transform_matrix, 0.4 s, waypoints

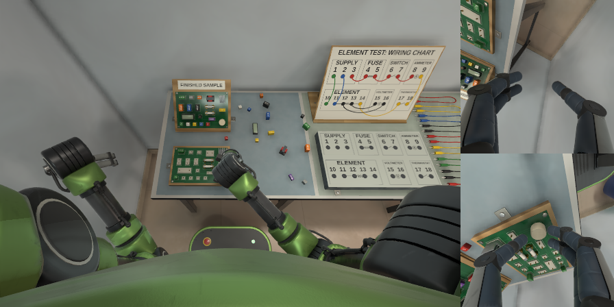R 374 32 15, 4 24 -97, -94 33 5, 31, tips 0 -24 145, 12 24 146, -12 24 146. L 355 419 144, 42 -3 -91, -33 93 -18, 48, tips 0 33 145, 12 -32 147, -12 -32 147. Base. Head 0 65. Camera 92 1 796, 42 0 -91, 0 -100 0
right matrix: -0.334 -0.942 0.035 0.374 -0.912 0.333 0.240 0.032 -0.238 0.048 -0.970 0.015; gripper: 0.031; thumb: 0.000 -0.024 0.145; index: 0.012 0.024 0.146; middle: -0.012 0.024 0.146
left matrix: -0.847 -0.329 0.417 0.355 -0.373 0.927 -0.026 0.419 -0.378 -0.178 -0.909 0.144; gripper: 0.048; thumb: 0.000 0.033 0.145; index: 0.012 -0.032 0.147; middle: -0.012 -0.032 0.147
base: 0.000 0.000 0.000
head: -0.002 1.135

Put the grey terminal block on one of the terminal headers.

right matrix: -0.559 -0.828 0.034 0.371 -0.805 0.552 0.218 -0.050 -0.199 0.095 -0.975 0.043; gripper: 0.035; thumb: 0.000 -0.026 0.145; index: 0.012 0.026 0.147; middle: -0.012 0.025 0.146
